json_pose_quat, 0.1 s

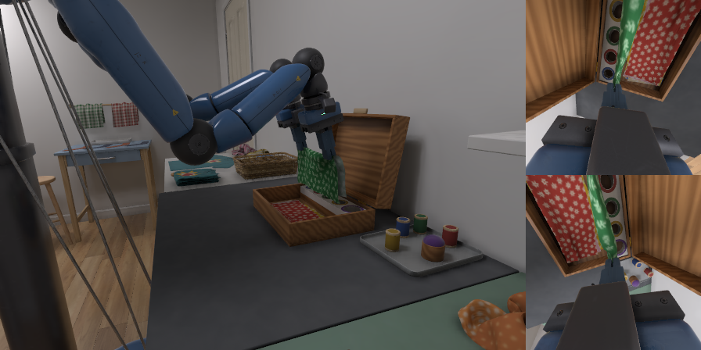R 597 -249 199, 26 -4 -97, 95 -17 26, 2. L 626 -85 199, 26 -5 -97, -95 17 -26, 2. Base. Camera 107 -834 332, 44 87 -24, 89 -46 -4
{"right": {"position": [0.597, -0.249, 0.199], "rotation": [0.100, 0.760, 0.636, 0.085], "gripper": 0.002}, "left": {"position": [0.626, -0.085, 0.199], "rotation": [0.083, -0.636, 0.761, -0.101], "gripper": 0.002}, "base": [0.000, 0.000, 0.000]}

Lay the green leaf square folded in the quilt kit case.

{"right": {"position": [0.598, -0.250, 0.185], "rotation": [0.095, 0.761, 0.637, 0.081], "gripper": 0.004}, "left": {"position": [0.627, -0.085, 0.185], "rotation": [0.078, -0.636, 0.762, -0.093], "gripper": 0.004}}
